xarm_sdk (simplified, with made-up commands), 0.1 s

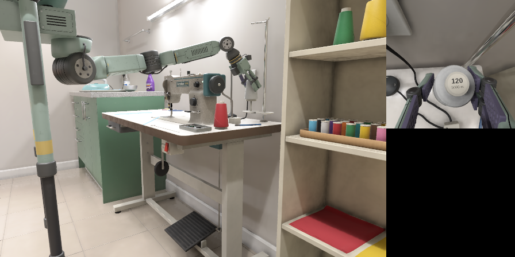R 1014 -88 931, 56 -14 -81, -10 -99 11, 55. Base. Camera 73 -1020 923, 53 83 -15, 84 -54 -1
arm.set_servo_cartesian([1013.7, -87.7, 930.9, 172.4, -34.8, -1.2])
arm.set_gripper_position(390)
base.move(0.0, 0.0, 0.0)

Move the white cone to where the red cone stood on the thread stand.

arm.set_servo_cartesian([1013.1, -90.5, 974.0, 172.5, -34.8, -1.2])
arm.set_gripper_position(314)
base.move(0.0, -0.1, 0.0)
